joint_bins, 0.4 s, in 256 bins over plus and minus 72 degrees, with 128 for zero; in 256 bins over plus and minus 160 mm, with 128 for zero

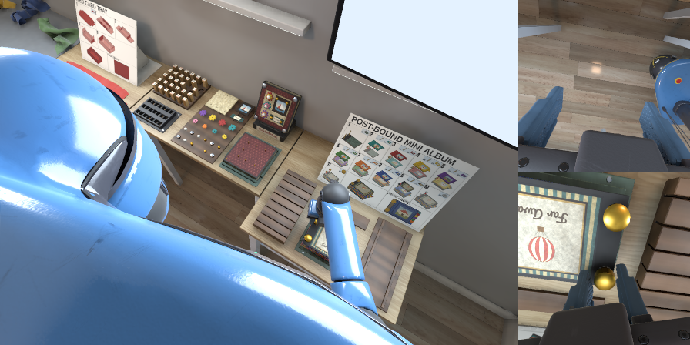R joints -33 8 81 0 -89 -168, 422 4 78, 0 0 -100, -36 93 0, 31. L joints 70 27 76 0 -103 -70, 258 698 200, 0 0 -100, 0 -100 0, 94. Torso joints 831. Base. Camera 85 35 938, 40 25 -88, 54 -84 0

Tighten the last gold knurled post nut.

128 128 128 128 128 128 0 128 128 128 128 128 128 255 128 128 128 128
